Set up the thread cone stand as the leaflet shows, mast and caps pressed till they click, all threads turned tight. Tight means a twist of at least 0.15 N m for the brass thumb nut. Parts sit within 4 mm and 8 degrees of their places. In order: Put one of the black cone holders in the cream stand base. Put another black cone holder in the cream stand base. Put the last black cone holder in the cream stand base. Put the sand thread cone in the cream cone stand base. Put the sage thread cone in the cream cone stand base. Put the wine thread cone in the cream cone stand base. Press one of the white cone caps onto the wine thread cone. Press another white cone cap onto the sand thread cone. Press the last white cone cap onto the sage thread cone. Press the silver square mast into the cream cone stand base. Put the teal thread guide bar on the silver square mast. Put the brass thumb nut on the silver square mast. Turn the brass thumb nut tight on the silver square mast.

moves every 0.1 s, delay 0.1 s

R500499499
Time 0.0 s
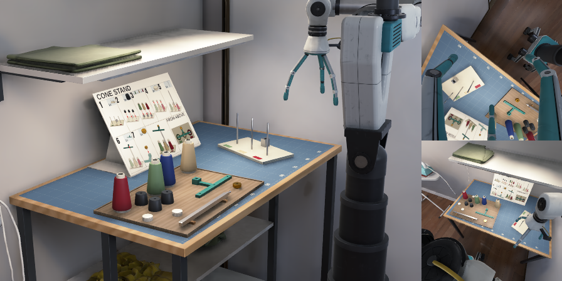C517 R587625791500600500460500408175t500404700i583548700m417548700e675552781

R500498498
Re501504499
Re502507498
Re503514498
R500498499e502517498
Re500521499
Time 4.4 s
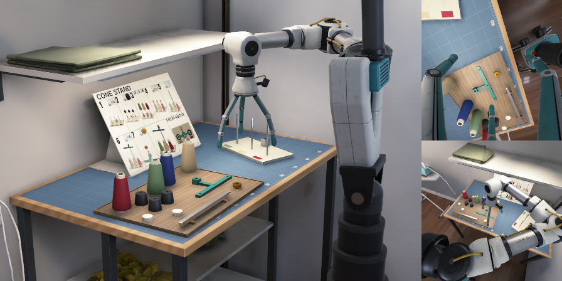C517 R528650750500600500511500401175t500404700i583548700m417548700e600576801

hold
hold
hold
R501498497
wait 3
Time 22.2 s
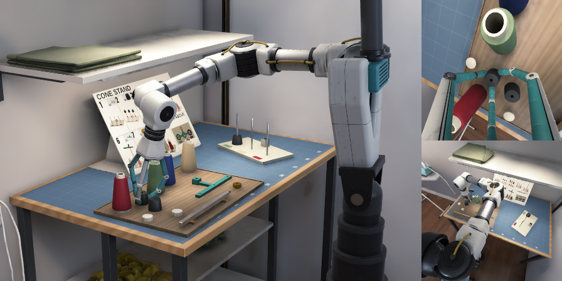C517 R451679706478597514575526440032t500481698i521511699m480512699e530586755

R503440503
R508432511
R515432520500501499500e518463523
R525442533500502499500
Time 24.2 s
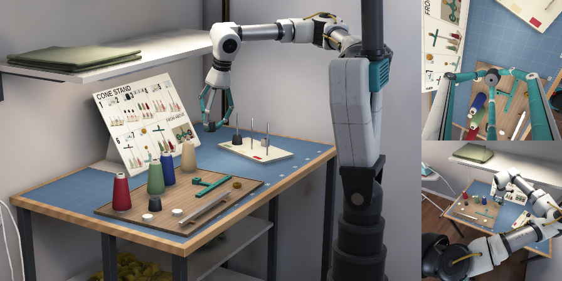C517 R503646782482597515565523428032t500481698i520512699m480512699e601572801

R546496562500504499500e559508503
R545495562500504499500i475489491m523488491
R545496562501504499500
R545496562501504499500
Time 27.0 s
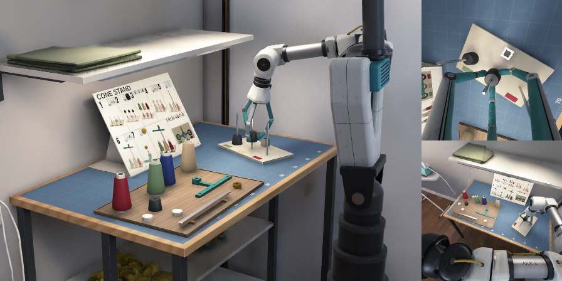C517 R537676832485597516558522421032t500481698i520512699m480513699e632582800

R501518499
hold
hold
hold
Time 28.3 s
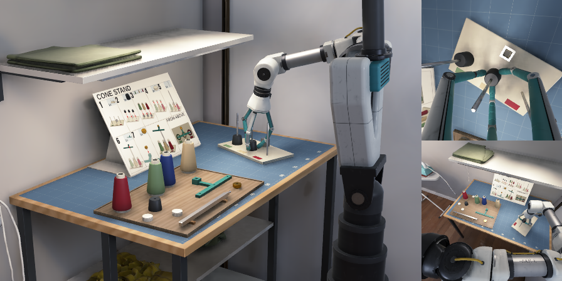C517 R537680832484597516558523422037t500478699i523513699m478514699e632583800

R501483498t500488500i509505500m491504500
R501471496t500489501i507504500m493503500
R497455489
R493445480499500499500
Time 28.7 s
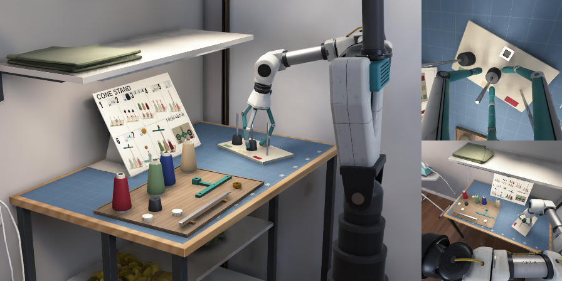C517 R537674831484597517558523422057t500465699i531518699m470518699e633582800

R485445466
R477451454498500498500
R470464443e475489506
R465475437498500498500e466489506
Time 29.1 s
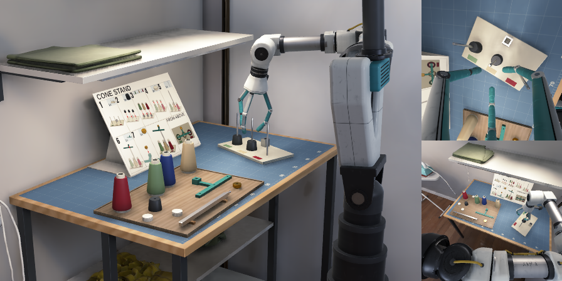C517 R533660822485598515558521421058t500465699i531518699m470518699e633580800

R463484434498500498500
R462489432498500498500
R462492432498500498500
R461493431498500499500
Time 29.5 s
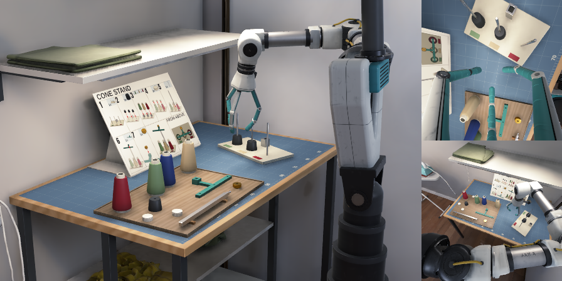C517 R522655802487598514558519421058t500465699i531518699m470518699e621577801

R461494431497500499500
R461495431497500499500
R462496431497500498500e440492493
R461497431
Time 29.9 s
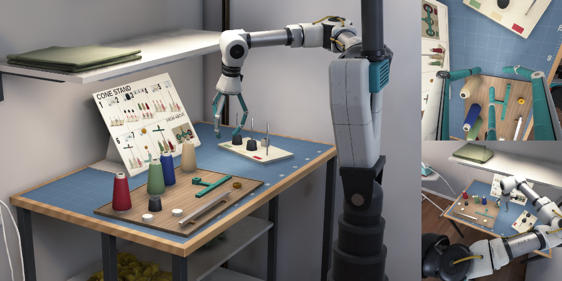C517 R508654778489599511559516420058t500465699i531518699m470518699e600574801

R462498431498500498500
R462500431
R462501431498500499500
R461502432498500499500e438499476
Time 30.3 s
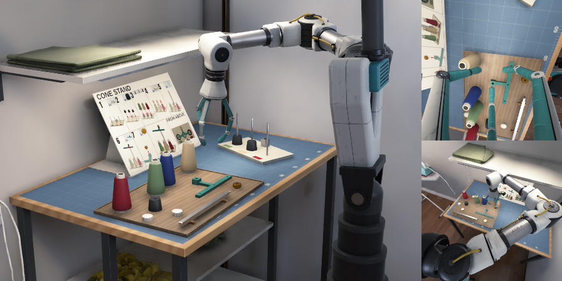C517 R497654758491599509559513420058t500465699i531518699m470518699e580572795

R461502431497500499500e440499473
R461503431
R462505431498500499500
R462506431498500499500
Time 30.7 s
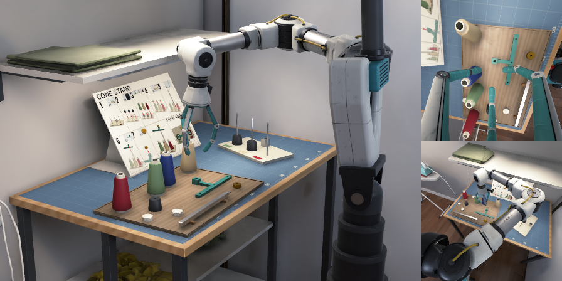C517 R487655739492599507559510420058t500465699i531518699m470518699e565572789

R462507432498500499500
R462508432498499499500
R462510432498499499500
R462513433498500499500
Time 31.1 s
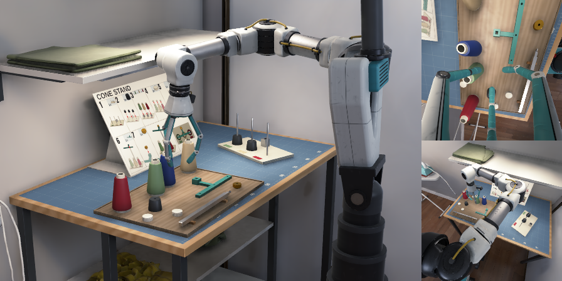C517 R475657719494600505559508420058t500465699i531518699m470518699e547573775

R464521436498500500500
R468529443498500500500e464519453
R477535458
R487536474
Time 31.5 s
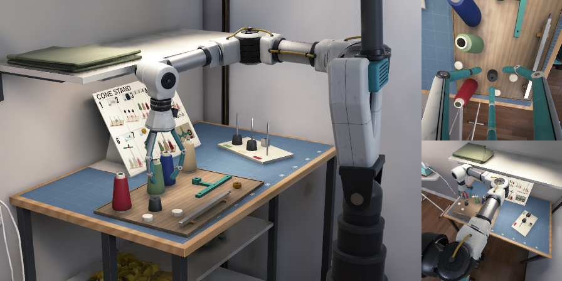C517 R464666698496600503559505420058t500465699i531518699m470518699e531579756

R494527488
hold
hold
hold
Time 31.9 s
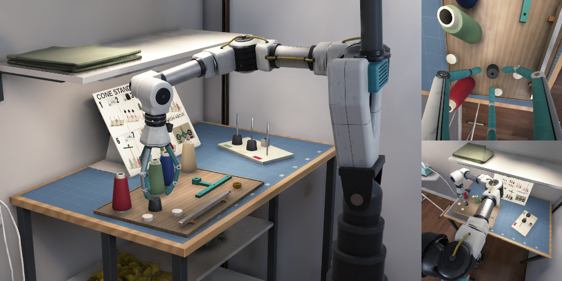C517 R462673695495600503559505420058t500465699i531518699m470518699e529583753

hold
hold
R501510499t500503500i498499500m502498500
R501520499t500505500i496498500m504497500
R501527499t500505500
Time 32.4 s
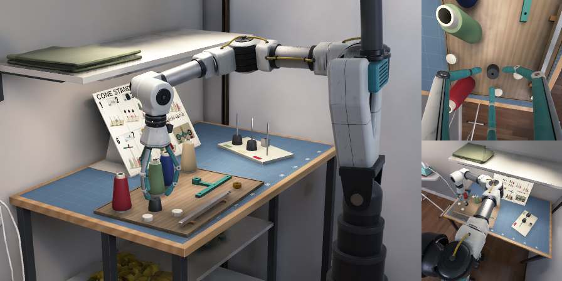C517 R462674695495600503559505420055t500467699i530518699m471517699e529584753

R501526499t500505500i496497500m504498500
R501517499500500500500t500505500i496497500m504498500
Rt500505500i496497500m504498500
Rt500505500i496498500m504498500
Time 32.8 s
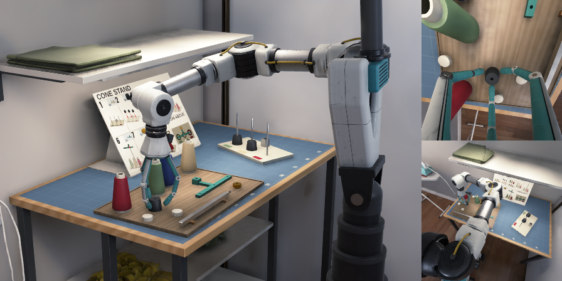C517 R463681695495600503559505420042t500474699i525514699m476514699e529588753

Rt500505500i496498500m504498500
Rt500505500i496498500m504498500
Rt500500501i496498500m499500500
Rt500504499i495497499m505497499
Rt500511496i487492495m513492495
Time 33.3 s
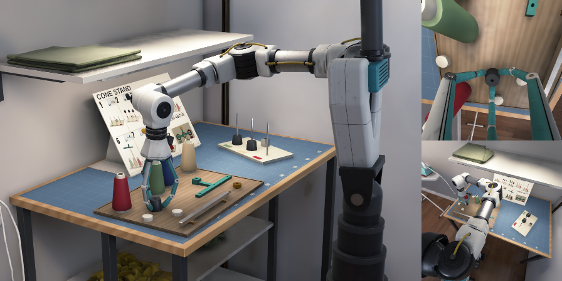C517 R463682695495600503559505420035t500478700i520512700m478513699e529588753

R501498499t500514495i485491494m517490494
R504489502
R510479508
R522471520500501500500t500511497
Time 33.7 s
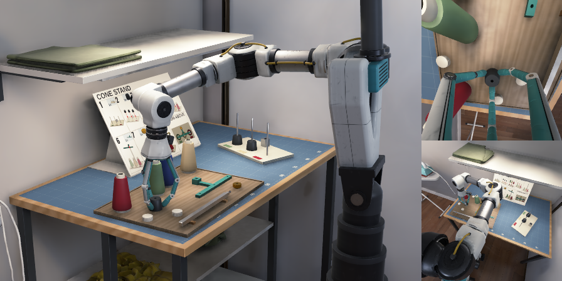C517 R463681695495600503559505420032t500480699i520511699m480513699e529588753

R536470533500502500500m515489495
R547473544
R553477549500503499500t500512496i485491495m517489494
R556481552t500514495i483490494m519488493
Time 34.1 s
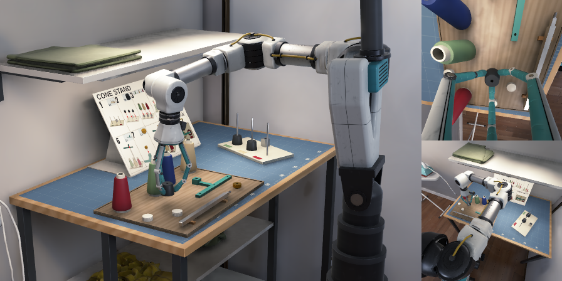C517 R473672706495600503558505419032t500480699i519511699m480512699e536583764

R557483552500503499500t500516495i481489493m521486492e556487551
R557484553t500517495i479488493m522486492e561488549
R557483553500503499500m522485492e564488545
R556484554e567491541
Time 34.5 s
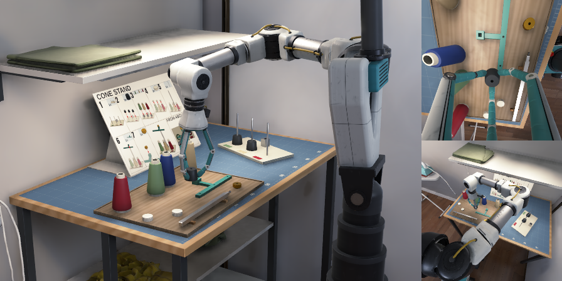C517 R490667722495600503556505417031t500480698i519511699m480512699e553578781

R554484555500503499500
R553483556
R552483557500503499500
R550483558
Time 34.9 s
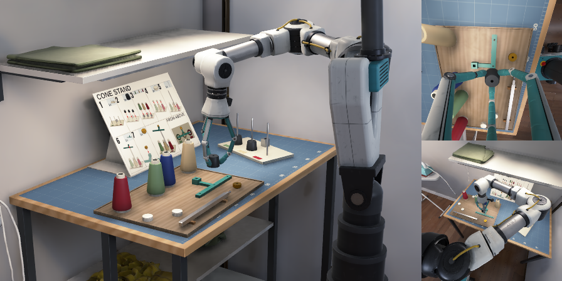C517 R508662742495600503553505416031t500480698i519511699m480512699e580575796

R549483559500503499500
R547483561e577499513
R545483562500503499500
R543483563
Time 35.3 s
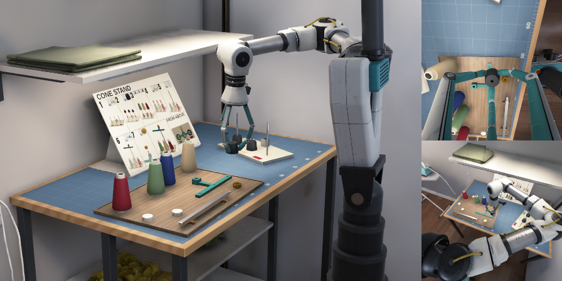C517 R522657762495600502551504414031t500480698i519511699m480512699e603575801

R542483565500503499500
R540483566501503499500
R539483567501503499500
R537483567501503499500
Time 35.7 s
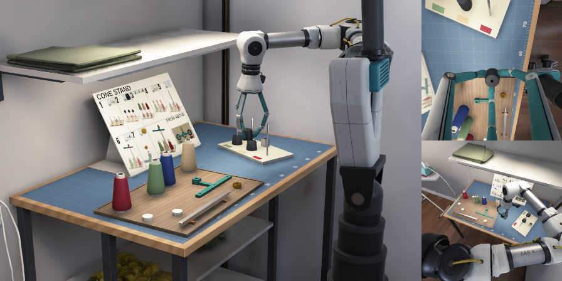C517 R532653780496600502549504413031t500480698i519512699m480512699e619576802

R537483567
R537484567500503500500
R536487565
R531494555501503500500
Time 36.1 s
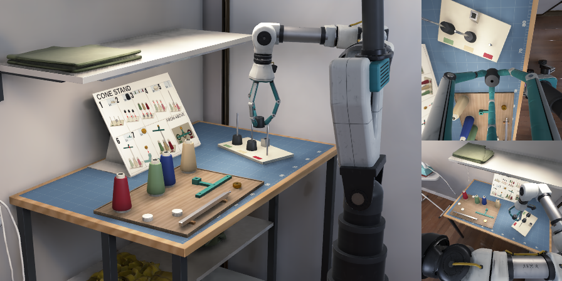C517 R544648803496600502546503411031t500480698i519512699m480512699e636579799

R524501543
R515503526
R508502513
hold
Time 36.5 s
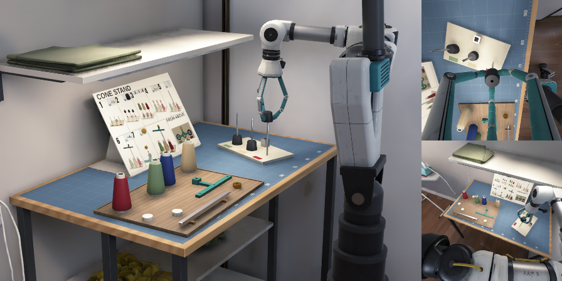C517 R550648815496600502545504411031t500480698i519512699m480512699e641580798

hold
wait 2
R500501499
R500505500
R500510500
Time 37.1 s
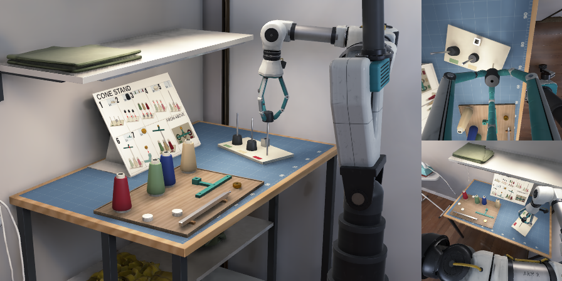C517 R550649815496600503545504411031t500480698i519512699m480512699e641580798

R500516499
R500525499
R500534498t499516495i480487492m523485491
R501546499
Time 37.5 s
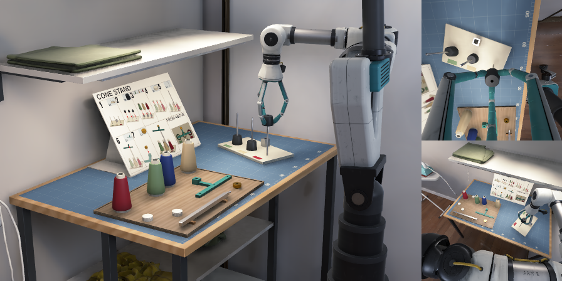C517 R550655816497600503545504411031t500480698i519512699m480512699e641581798

R501554499
R501556499
R501551498
R501541498
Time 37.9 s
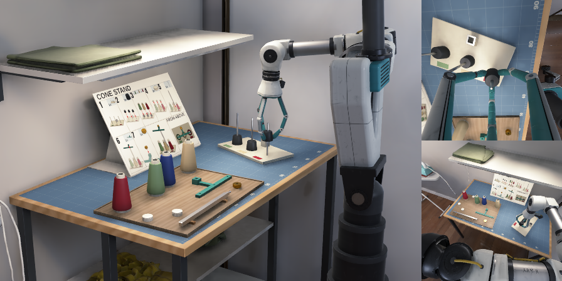C517 R550671816497600503545504411031t500480698i519511699m480512699e639582798

R501530498
R501518498
R500508499
hold
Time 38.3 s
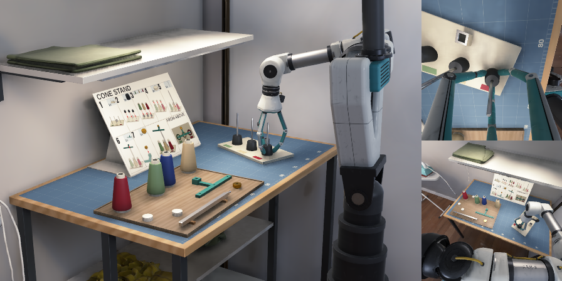C517 R550680815497600503545504411031t500480698i519511699m480512699e638583799

R500500499
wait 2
Rt500508498i490494497m511492496
Rt500501500i499500500m500500501
Rt500499500i501500500m499500500
R500500499500500500500t500499500i501501500m499501500
R500498499t500498500i501501500m499501500
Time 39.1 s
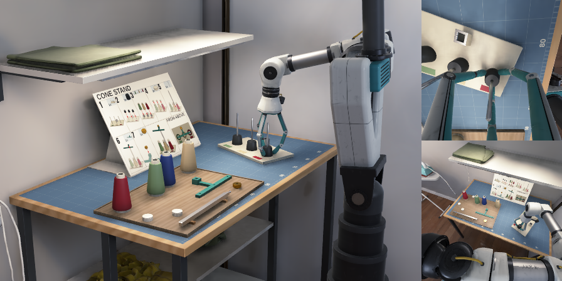C517 R550681816496600503545504411034t500478699i521512699m479513699e638583799

R500495498t500498500i502501500m498501500
R500484496t500490500i508504500m492504500
R499474491501499501500t500485500i512507500m488506500
R494465477503498503500t500486500i511506500
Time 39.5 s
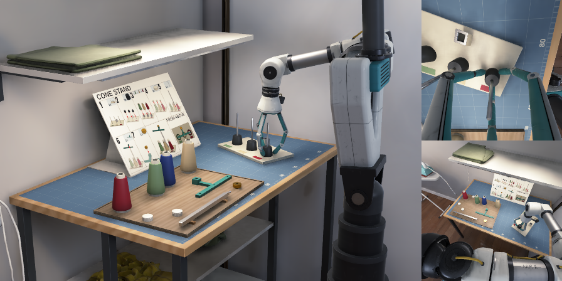C517 R550679815496600503545504411048t500471699i526515699m473516699e639583798

R489462461504497505500i506504500
R483463447506496507500
R477468440507495508500
R467473440507495508500
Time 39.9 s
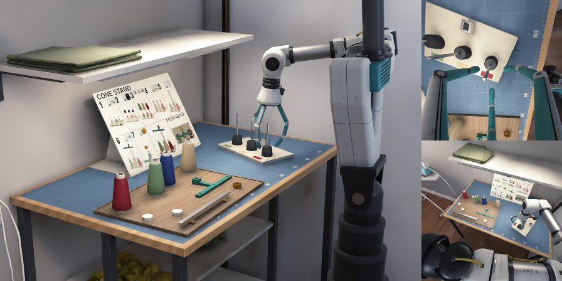C517 R546668805491599507547511412067t500460699i534520699m466520699e641582798

R456477446507495508500
R446479454506495508500
R439481462506495508500e448495511
R435482468505495508500e442492509
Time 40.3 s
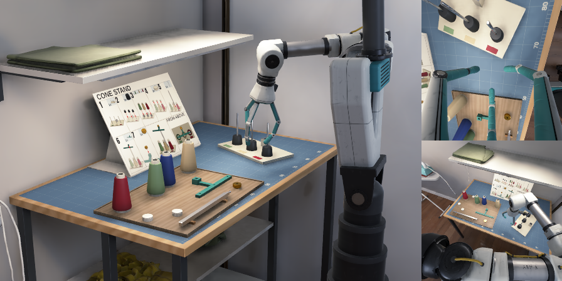C517 R535662790483598513550520416067t500460699i534520699m466520699e634581800

R432483472505496507500e438492507
R431484476505496507500
R430485480505496507500
R430486482504496507500
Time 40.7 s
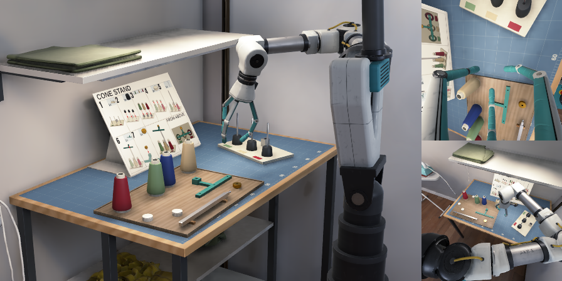C517 R514657782475595517552528419067t500460699i534520699m466520699e614579802

R432486484504497507500
R440488486503497506500
R451490489503498505500
R468493493
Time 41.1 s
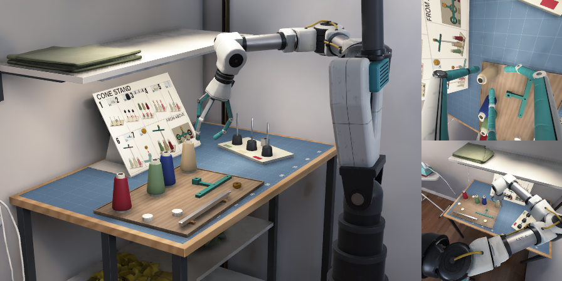C517 R491653776468592520553535423067t500460699i534520699m466520699e593578800

hold
hold
R499498498
hold
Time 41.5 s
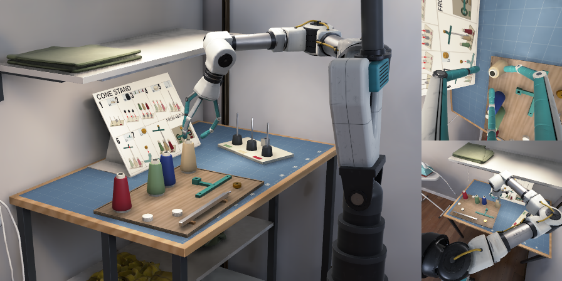C517 R485651775466591521552537423067t500460699i534520699m466520699e589578799

hold
R500507498t500504500i496498500m504498500e500500500
R499516499
R497527500t500504500i496498500m504498500
R495532501t500504500i496498500m504497500
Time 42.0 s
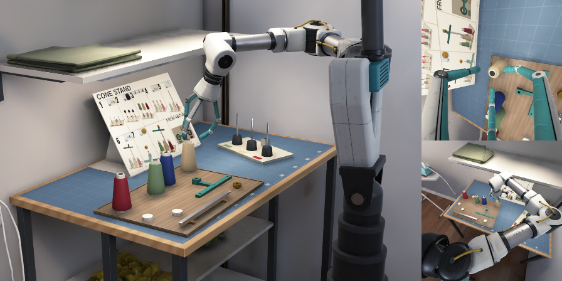C517 R484654775465591521552537424060t500464699i531518699m469518699e589579799

R495531502t500504500i496498500
R496526502t500504500i496497500m504497500
R498517501t500504500i496497500m504498500
Rt500504500i496497500m504498500
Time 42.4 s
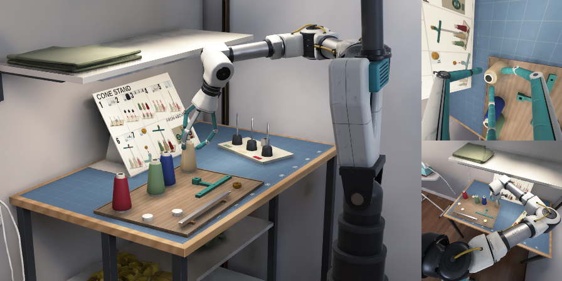C517 R483663776466591521552537423051t500468699i527516699m473516699e587581798

Rt500504500i496498500m504498500
Rt500504500i496498500m504498500
Rt500504500i496498500m504498500
Rt500499500i500501500m499500500
